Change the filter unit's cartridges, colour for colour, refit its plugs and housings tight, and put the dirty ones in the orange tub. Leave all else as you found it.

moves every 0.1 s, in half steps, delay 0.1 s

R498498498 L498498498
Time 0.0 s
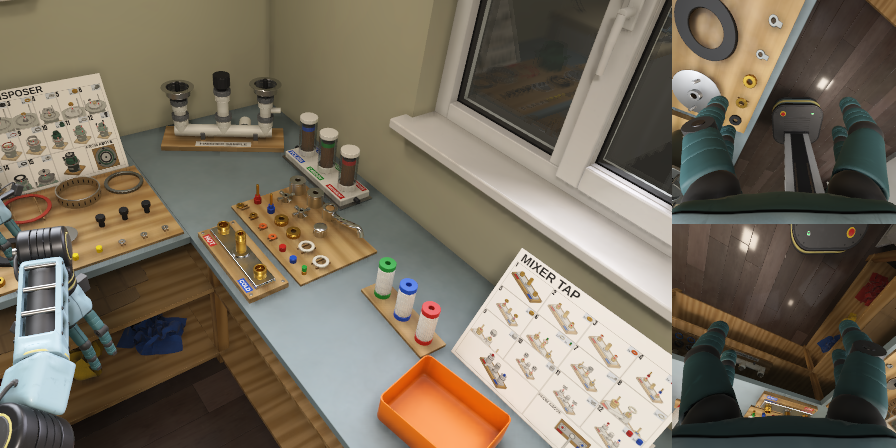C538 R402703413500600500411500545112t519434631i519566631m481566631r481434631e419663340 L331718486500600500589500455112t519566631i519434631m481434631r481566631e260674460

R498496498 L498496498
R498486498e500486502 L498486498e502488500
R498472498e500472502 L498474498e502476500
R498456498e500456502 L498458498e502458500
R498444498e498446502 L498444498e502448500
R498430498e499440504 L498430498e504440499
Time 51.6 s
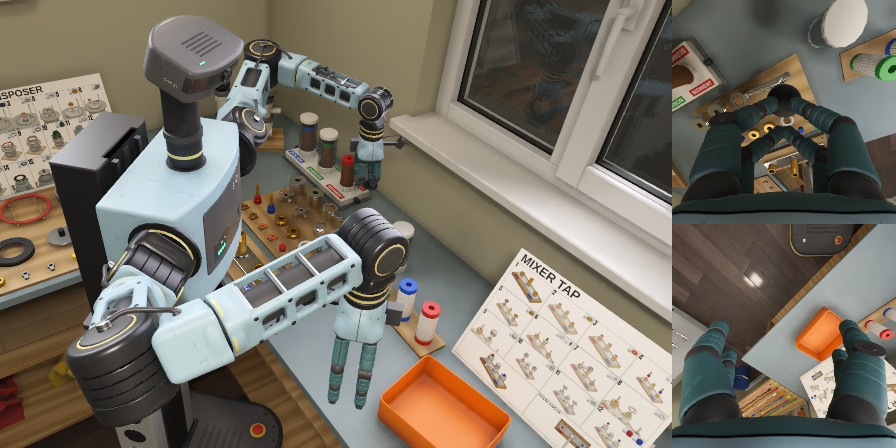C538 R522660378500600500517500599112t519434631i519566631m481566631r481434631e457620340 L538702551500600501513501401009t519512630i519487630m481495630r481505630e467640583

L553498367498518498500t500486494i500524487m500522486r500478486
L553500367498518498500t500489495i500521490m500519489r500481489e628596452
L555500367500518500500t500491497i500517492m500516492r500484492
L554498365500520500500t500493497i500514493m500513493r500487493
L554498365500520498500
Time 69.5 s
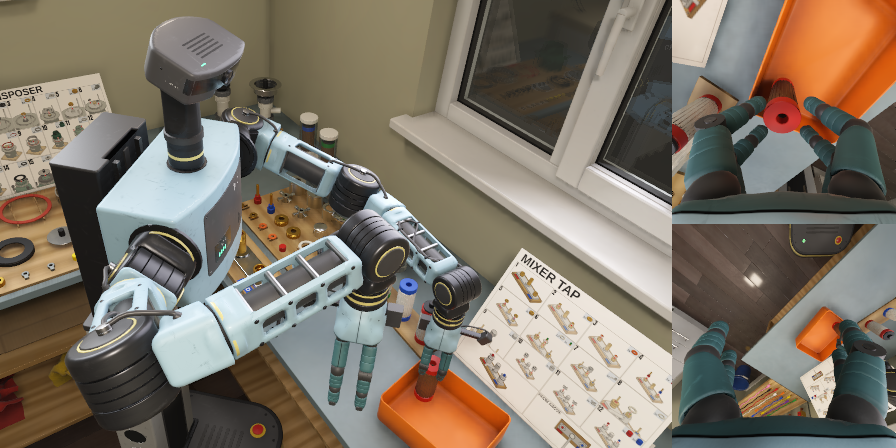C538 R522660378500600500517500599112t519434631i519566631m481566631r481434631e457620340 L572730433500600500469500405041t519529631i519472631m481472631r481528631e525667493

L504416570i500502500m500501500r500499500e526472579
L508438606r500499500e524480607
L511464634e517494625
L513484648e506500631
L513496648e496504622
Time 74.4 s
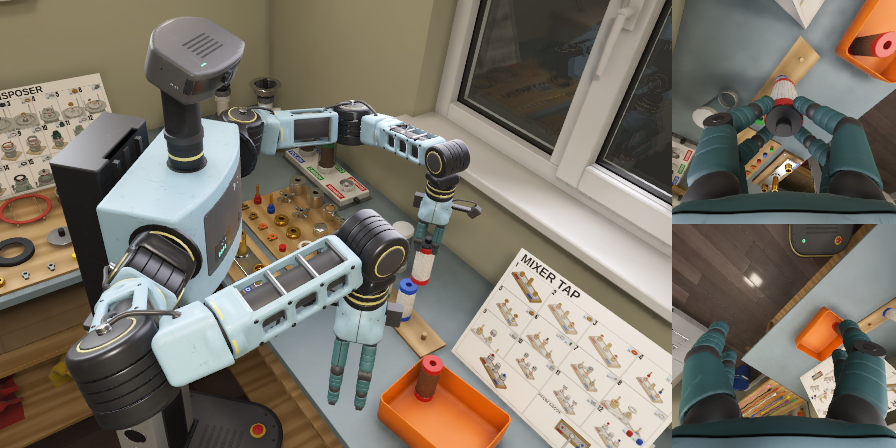C538 R522660378500600500517500599112t519434631i519566631m481566631r481434631e457620340 L568695489501600500469500405018t519517629i519483630m481482630r481518630e523657546

L434498639t499483493i500527486m500529485r500471486
L434500639t499482492i500528485m500530484r500470485
L432500639
L432500639
L432500639
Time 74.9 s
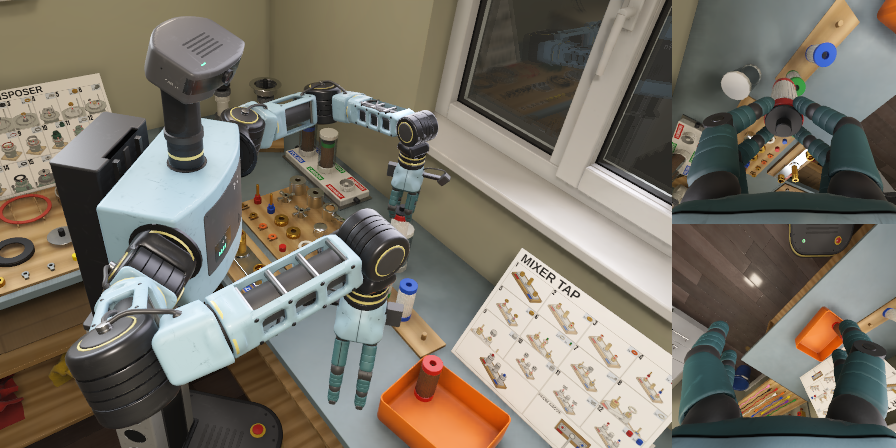C538 R522660378500600500517500599112t519434631i519566631m481566631r481434631e457620340 L556695516501600499469500405017t519516629i519483630m481482630r481518630e506656568

L434500639
L434500639
L434500639
L434498639
L434498637e379466518
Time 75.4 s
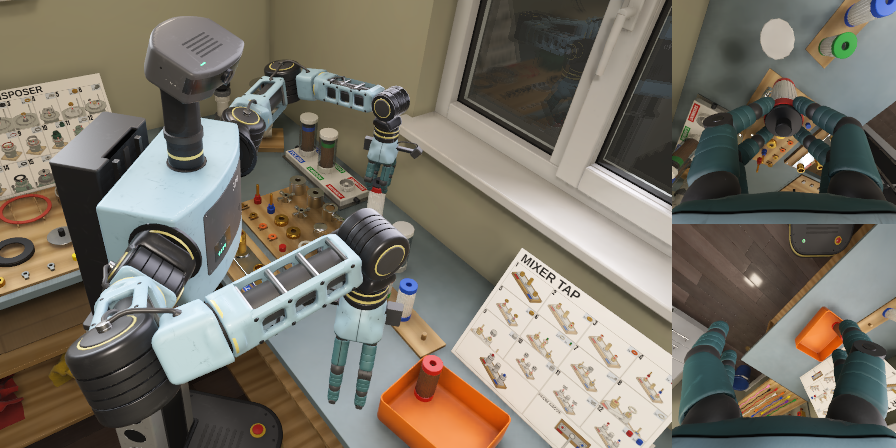C538 R522660378500600500517500599112t519434631i519566631m481566631r481434631e457620340 L545695541500600500469500405017t519516629i519483630m481482630r481518630e481651582

L432498637e382476510
L434498637e395480502
L434500637
L434500637
L436498637i501529484m501531483r501470484
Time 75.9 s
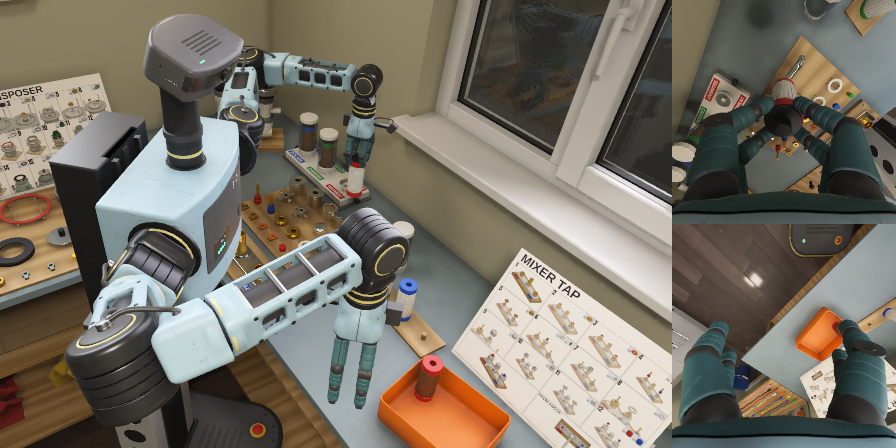C538 R522660378500600500517500599112t519434631i519566631m481566631r481434631e457620340 L531695571500600499469499405017t519516629i519483630m481482630r481518630e457645584

L446498639
L465498642
L492500643
L516504643
L534528630
